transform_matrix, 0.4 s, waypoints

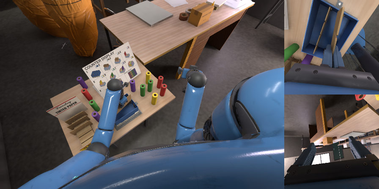R 475 -458 1190, 68 -42 -60, 52 85 0, 94. L 471 -12 1025, -1 1 -100, -86 -51 0, 7. Base. Camera 94 -24 1755, 48 -17 -86, -34 -94 0
right matrix: -0.512 0.524 0.680 0.475 0.312 0.852 -0.421 -0.458 -0.800 -0.004 -0.600 1.190; gripper: 0.094
left matrix: 0.509 -0.861 -0.005 0.471 -0.861 -0.509 0.006 -0.012 -0.008 0.002 -1.000 1.025; gripper: 0.007
base: 0.000 0.000 0.000

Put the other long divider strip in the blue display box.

right matrix: -0.512 0.523 0.681 0.475 0.311 0.852 -0.421 -0.458 -0.801 -0.004 -0.599 1.190
left matrix: 0.511 -0.860 -0.003 0.471 -0.860 -0.511 0.000 -0.015 -0.002 0.003 -1.000 1.014; gripper: 0.000
